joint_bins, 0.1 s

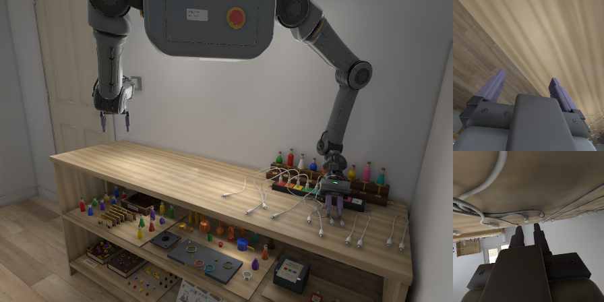R joints 13 62 -94 73 -57 19 118, -80 -422 36, -72 40 -57, -48 -87 0, 23. L joints 26 10 -7 74 54 -105 -51, 544 347 206, 0 0 -100, 0 -100 0, 94. Torso joints 787. Base. Camera -800 120 479, 94 -22 -28, -21 -98 3

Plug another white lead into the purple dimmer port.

128 125 127 123 128 129 127 64 128 128 128 128 128 128 128 255 128 128 128 128
